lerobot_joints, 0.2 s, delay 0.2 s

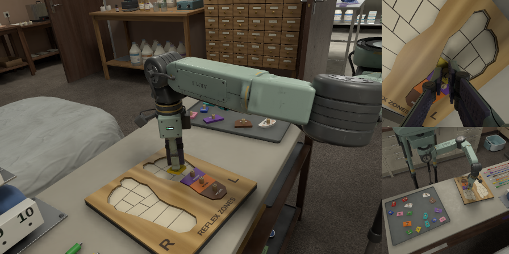R joints -83 103 87 101 77 90 -46, 657 264 75, 0 0 -100, 48 -88 0, 10. Torso joints 570. Base. Camera 313 778 503, 43 -77 -47, -89 -46 -7
{"j1.pos": -83.0, "j2.pos": 103.2, "j3.pos": 87.4, "j4.pos": 100.7, "j5.pos": 76.5, "j6.pos": 89.9, "j7.pos": -46.4, "grip.pos": 8, "t1.pos": 570.0, "forward.pos": 0.0, "left.pos": 0.0, "turn_left.pos": 0.0}

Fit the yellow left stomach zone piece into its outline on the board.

{"j1.pos": -82.8, "j2.pos": 102.0, "j3.pos": 88.9, "j4.pos": 101.3, "j5.pos": 77.9, "j6.pos": 88.6, "j7.pos": -46.4, "grip.pos": 0, "t1.pos": 570.0, "forward.pos": -0.1, "left.pos": -0.1, "turn_left.pos": 0.0}
